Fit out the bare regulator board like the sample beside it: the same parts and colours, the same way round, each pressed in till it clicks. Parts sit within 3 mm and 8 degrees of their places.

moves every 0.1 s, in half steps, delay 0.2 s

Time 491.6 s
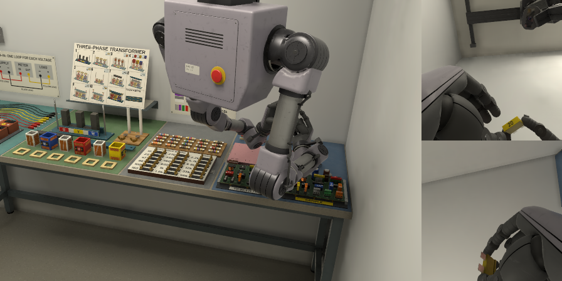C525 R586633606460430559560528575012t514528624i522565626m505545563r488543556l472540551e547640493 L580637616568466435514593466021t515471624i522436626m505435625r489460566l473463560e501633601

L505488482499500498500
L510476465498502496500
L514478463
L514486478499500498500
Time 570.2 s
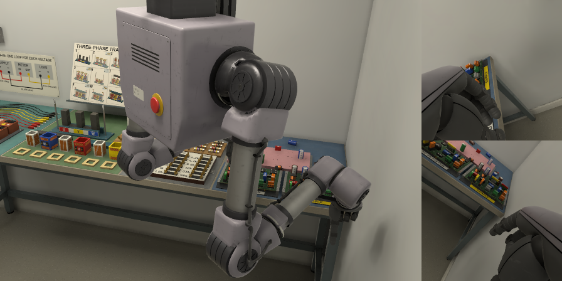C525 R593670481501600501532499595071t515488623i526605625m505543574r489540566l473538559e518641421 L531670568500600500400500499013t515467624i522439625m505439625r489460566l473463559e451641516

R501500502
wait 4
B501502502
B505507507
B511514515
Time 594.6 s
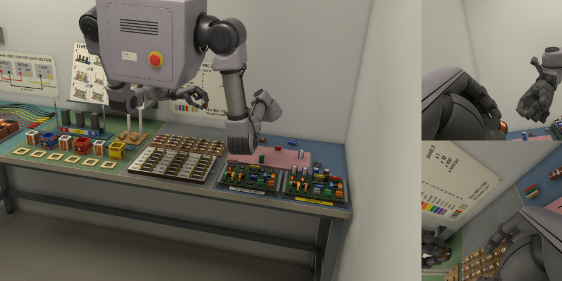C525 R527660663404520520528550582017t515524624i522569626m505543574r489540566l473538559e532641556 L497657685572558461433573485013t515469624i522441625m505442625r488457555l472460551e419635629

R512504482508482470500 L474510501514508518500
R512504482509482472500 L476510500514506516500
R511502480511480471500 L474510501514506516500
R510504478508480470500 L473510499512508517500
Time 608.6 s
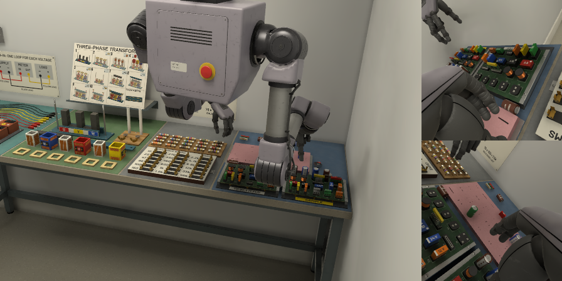C525 R587669603500600501482499598096t515488623i526606624m505606625r489540566l473538559e552641514 L516681667501600501428500569030t515476624i522431625m505431626r489460566l473462560e476631610

hold
hold
hold
hold
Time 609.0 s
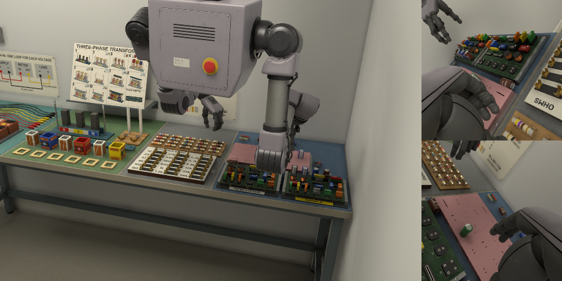C525 R582669619500600501475499597096t515488623i526606624m505606625r489540566l473538559e553641528 L508681678501600501423501564030t515476624i522431625m505431626r489460566l473462560e471631619

hold
hold
R535522519500502500500t500501500i500495501m500499500
R570542543500504500500t500504501i499492501m500495500
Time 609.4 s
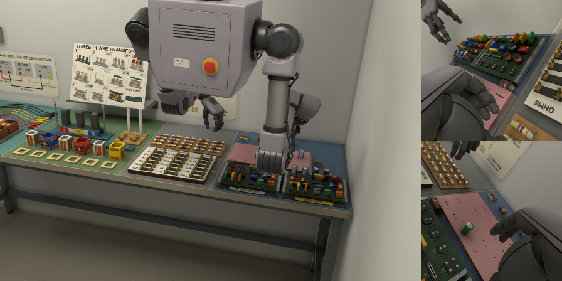C525 R583670618500600501475499597096t515488623i526606624m505606625r489540566l473538559e553641527 L508681677501600501424500565030t515476624i522431625m505431626r489460566l473462560e471631618

R587550553500504500500t500507501i499490501m500492500
R585550552500506500500t500510501i499490500m500490500
R581550549500506500500t500511501i499490500m500490500
R582550551500506500500t500511500i499490500m500489500
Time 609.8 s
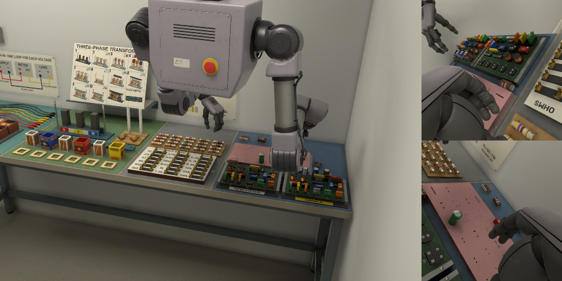C525 R595677625500600500477499597093t515492624i525597625m505601625r489540566l473538559e567641531 L508681677501600501424501564030t515476624i522431625m505431626r489460566l473462560e471631618

R585550552t500511500i499490500m500489500
R582550551501504497500t500511500i499489500m500489500
R582552551501506497500t500511500i500495500m500489500
R577548549t500509500i500495500m500495500
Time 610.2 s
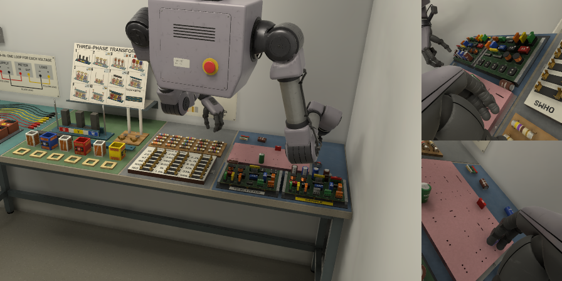C525 R613688636499600500481500598065t515506624i524584625m505588625r489540566l473538559e580639543 L508681677501600501424500564030t515476624i522431625m505431626r489460566l473462560e471631618

R549530531500504500500t500503500i500497500m500495500
R518510512t500503500m500497500
Ri500498500
R497500499501500497500t500500499i500499500
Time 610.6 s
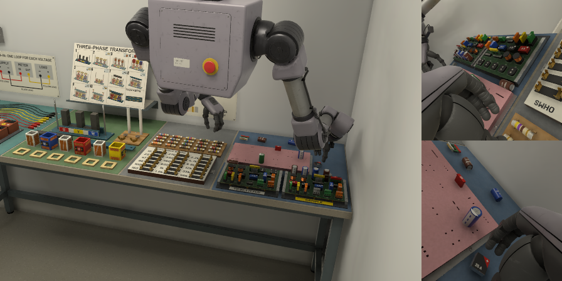C525 R628697645499600500484500599046t515516625i523577626m505578626r489540566l473538559e588634557 L508681677501600501424500564030t515476624i522431625m505431626r489460566l473462560e471631618

Rt500501500
hold
R500504504
R497522519
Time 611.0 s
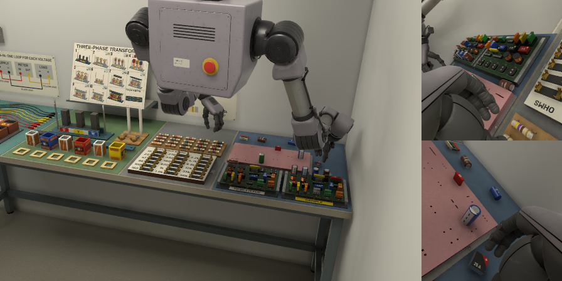C525 R628697645500600500485500599043t515517624i523575626m505576625r489540566l473538559e588634557 L508681677501600501424501564030t515476624i522431625m505431626r489460566l473462560e471631618

R495538533
R495542528
R498536514
R499526503
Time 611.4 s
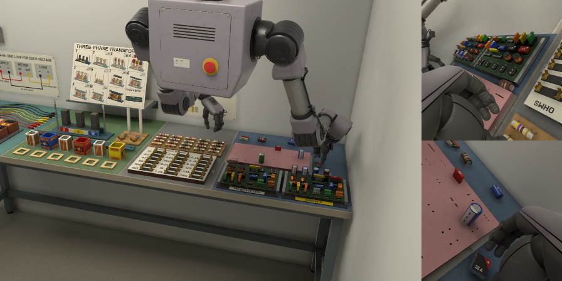C525 R627702648500600500485500599042t515518625i523575626m505576625r489540566l473538559e587633562 L508681677501600501424500564030t515476624i522431625m505431626r489460566l473462560e471631618

R501518502
R500510500
R500504500
hold
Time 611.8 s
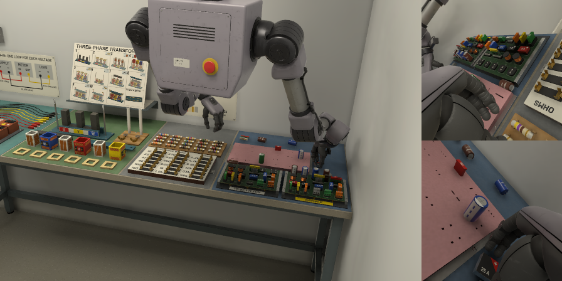C525 R627708650500600500485500599042t515518625i523575626m505576625r489540566l473538559e586632568 L508681677501600501424500564030t515476624i522431625m505431626r489460566l473462560e471631618

Rt500502500i500498500m500498500
Rt500505500i499495500m500495500
Rt500505500i499495500m500495500
Rt500505500i499494500m500495500
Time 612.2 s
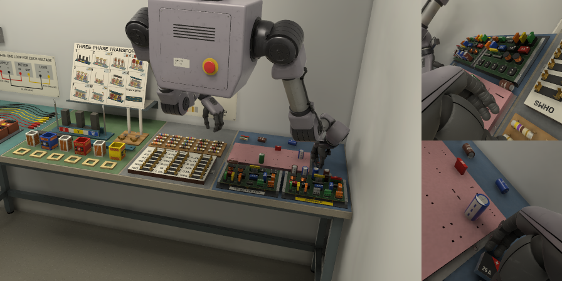C525 R627708650500600500485500599041t515519625i523575626m505575625r489540566l473538559e586632568 L508681677501600501424501564030t515476624i522431625m505431626r489460566l473462560e471631618

Rt500505500i499494500m500495500
Rt500505500i499494500m500495500
Rt500505500i499494500m500495500
Rt500500499i500499500m500494500
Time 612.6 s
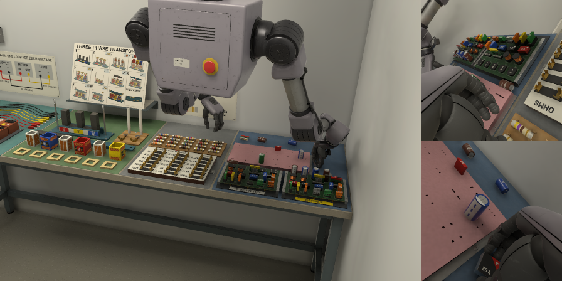C525 R627708650500600500485500599029t515525625i522568626m505569625r489540566l473538559e586632568 L508681677501600501424501564030t515476624i522431625m505431626r489460566l473462560e471631618

Rt502517495i499491497m500493497r500500499l500500499
Rt504534487i499484494m500487493r500500497l500500497
Rt506545478i498478491m500481490
Rt505543479r500500497
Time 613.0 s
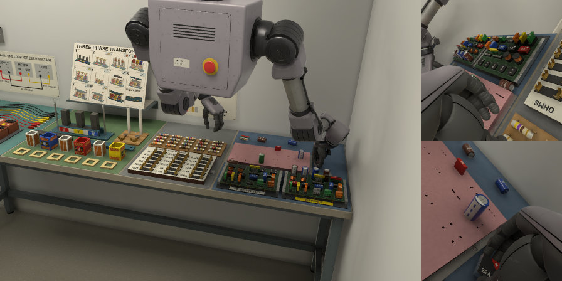C525 R627708650500600500485500599024t515525624i522565626m505565626r489540566l473538559e586632568 L508681677501600501424500564030t515476624i522431625m505431626r489460566l473462560e471631618

Ri498477491r500500497l500500498
Rm500480490l500500498
Rr500500497l500500498
R500496500t507542479l500501498
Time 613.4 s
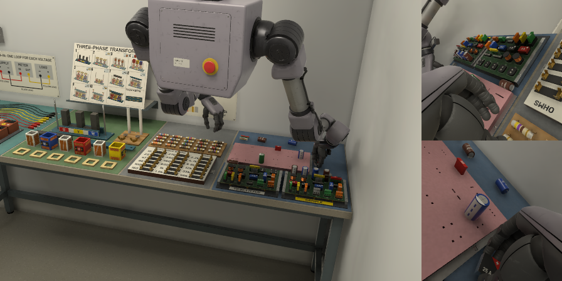C525 R627708650500600500485500599022t514528624i522564625m505565625r489540562l473538556e586632568 L508681677501600501424500564030t515476624i522431625m505431626r489460566l473462560e471631618

R500482500r500501497l500501498
R500462500500498500500
R494440496500496500500r500501498l500501498
R486426493500490500500
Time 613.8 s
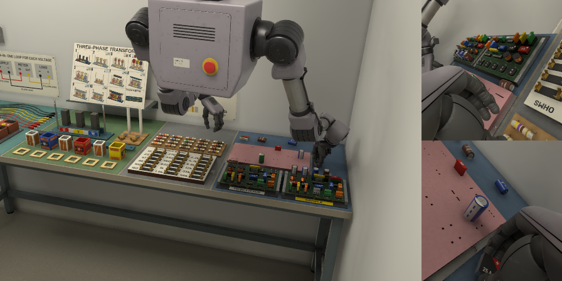C525 R627707650500600500485500599022t514528624i522564625m505565625r489540559l473539553e586632567 L508681677501600501424501564030t515476624i522431625m505431626r489460566l473462560e471631618

R466446482500478500500
R447474475501468502500r500501499l500501499
R436490470499462503500
R436492470499460503500
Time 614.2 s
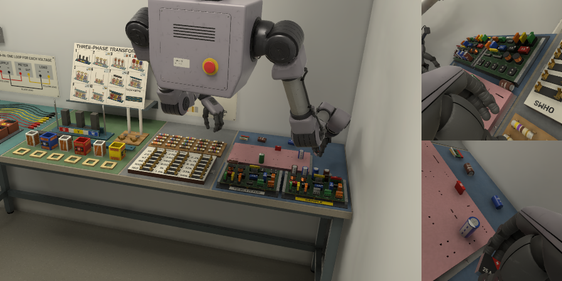C525 R624694649501600500476500597022t514528624i522564625m505565625r488541557l472540551e586634560 L508681677501600501424501564030t515476624i522431625m505431626r489460566l473462560e471631618

R438494473501460502500
R438492473501460502500
R436492470499460503500
R439492472499462503500
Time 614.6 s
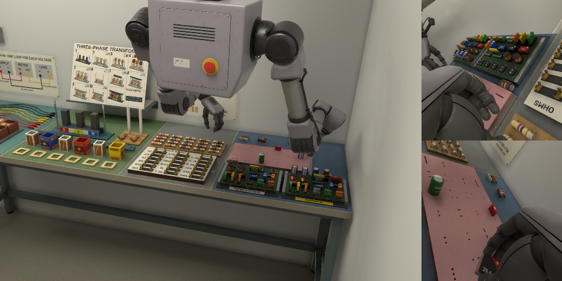C525 R610692642500600501450500587022t514528624i522564625m505565625r488542556l472540551e582637555 L508681677501600501424501564030t515476624i522431625m505431626r489460566l473462560e471631618

R439492472501462502500
R437492471501460502500t508542479r500501500
R439492471498462501500
R439492472498462501500
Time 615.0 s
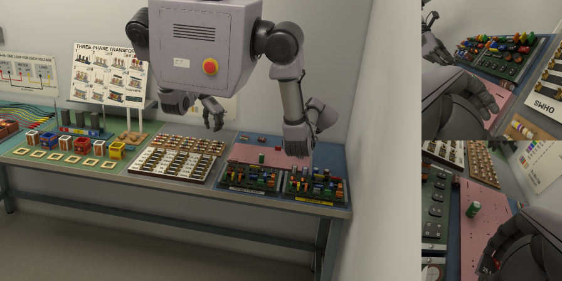C525 R597690636499600501427499568022t514528624i522564625m505565625r488542556l472540551e577639552 L508681677501600501424501564030t515476624i522431625m505431626r489460566l473462560e471631618

R439492472501462502500
R439496472501462502500
R447514475498466501500
R459536481498474501500
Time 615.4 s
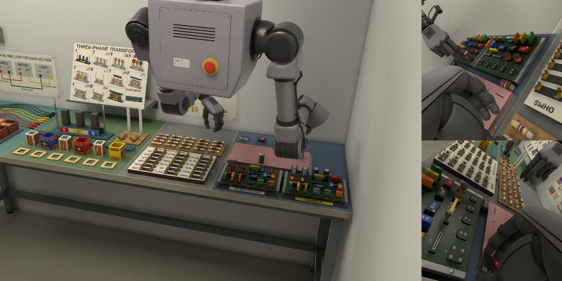C525 R583688630499600501411499545022t515528624i522565626m505565625r488543556l472540551e569640552 L508681677501600501424500564030t515476624i522431625m505431626r489460566l473462560e471631618

R475556489498486501500
R491560495
R500538500500500500500
R503514501
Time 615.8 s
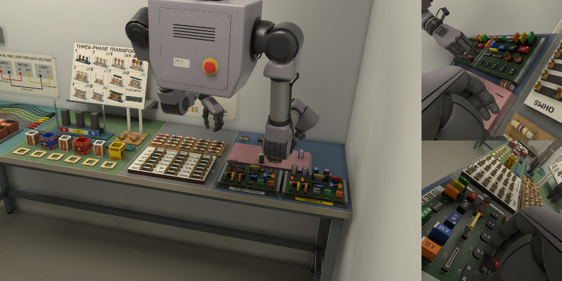C525 R574695626498600500404498527022t515528624i522565626m505565625r488543556l472540551e561641553 L508681677501600501424500564030t515476624i522431625m505431626r489460566l473462560e471631618

hold
hold
hold
hold
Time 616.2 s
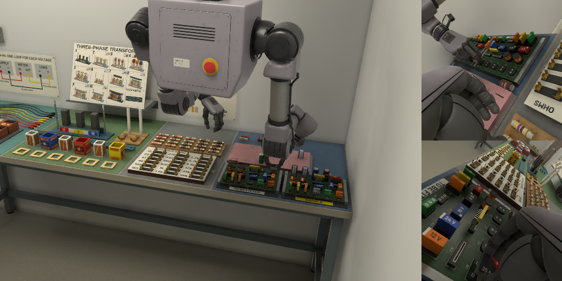C525 R574700626498600500404498527022t515528624i522565626m505565625r488543556l472540551e561641554 L508681677501600501424501564030t515476624i522431625m505431626r489460566l473462560e471631618

R500506500499498498500
R501512502499496498500
R499514503
R498512501498498501500
R500510500
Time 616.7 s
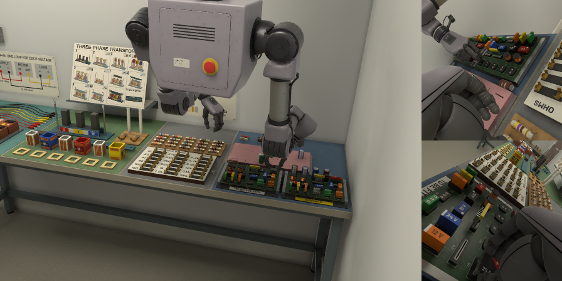C525 R574702626499600500403499525022t515528624i522565626m505565625r488543556l472540551e561641555 L508681677501600501424500564030t515476624i522431625m505431626r489460566l473462560e471631618

R500508500
hold
hold
hold
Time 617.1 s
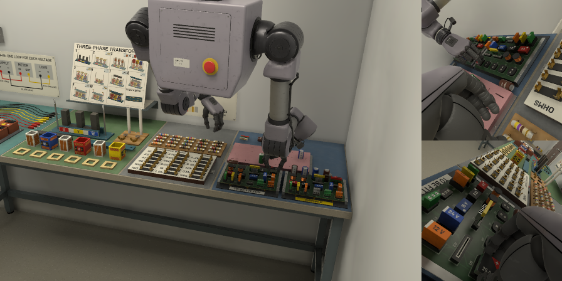C525 R574704626499600499403499524022t515528624i522565626m505565625r488543556l472540551e561641556 L508681677501600501424500564030t515476624i522431625m505431626r489460566l473462560e471631618

R499504498t507544477i498474489m500479489
R498508496
R500508496
R499512494
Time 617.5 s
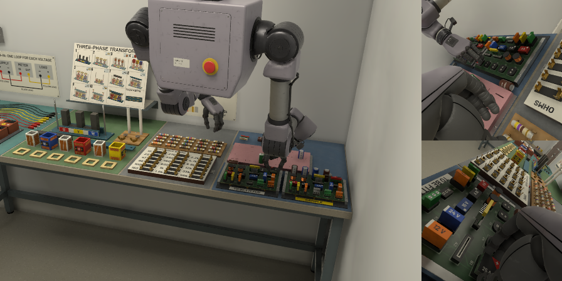C525 R574704626499600499403499525022t515528624i522565625m505565625r488543556l472540551e561641556 L508681677501600501424501564030t515476624i522431625m505431626r489460566l473462560e471631618

R499516492
R499518492
R498522490
R497524488t506545476i498475490m500478490
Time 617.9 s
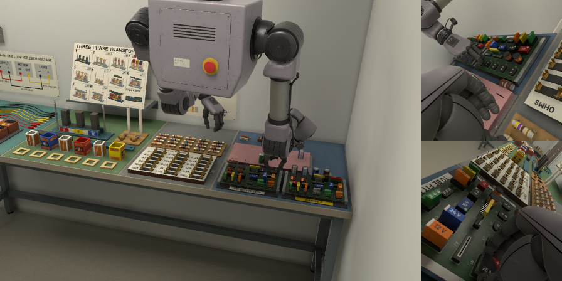C525 R574704626499600499403499524021t515528624i522565625m505565624r488543556l472540551e561641555 L508681677501600501424500564030t515476624i522431625m505431626r489460566l473462560e471631618

R498528486
R497530484
hold
hold
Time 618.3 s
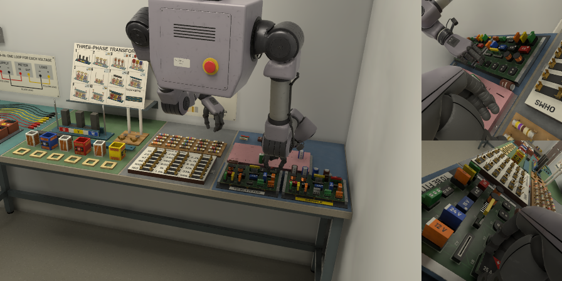C525 R574705626499600500403499525021t515528624i522565625m505565624r488543556l472540551e561641555 L508681677501600501424500564030t515476624i522431625m505431626r489460566l473462560e471631618

R497530484497500499500
hold
hold
R498522490
